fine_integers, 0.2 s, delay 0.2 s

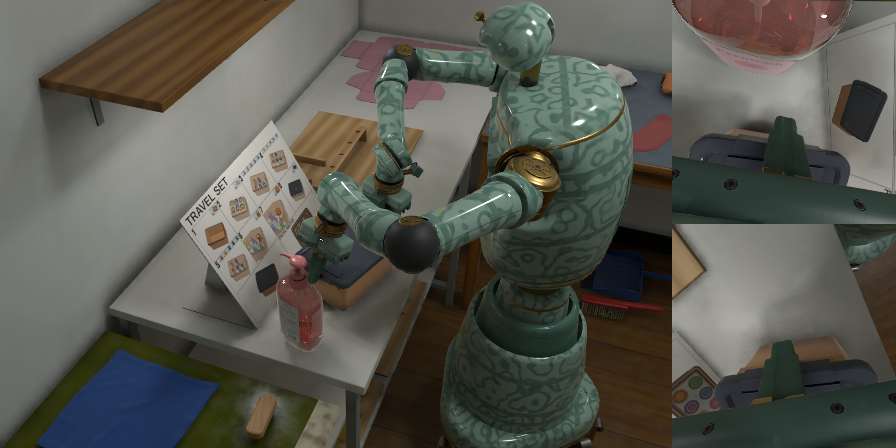R 391 98 868, 9 -5 -99, -88 47 -10, 0. L 505 314 879, 25 22 -94, 88 -47 12, 0. Base. Camera 210 1353 1898, 18 -76 -63, -98 -21 -2
39072,9816,86821,-15879,26487,-1426,0,50527,31392,87869,-25916,-15920,-5145,0,0,0,0

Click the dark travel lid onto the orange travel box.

39454,10229,86282,-15852,26483,-1436,37,50081,30805,86936,-26005,-15856,-4829,0,-8,6,3
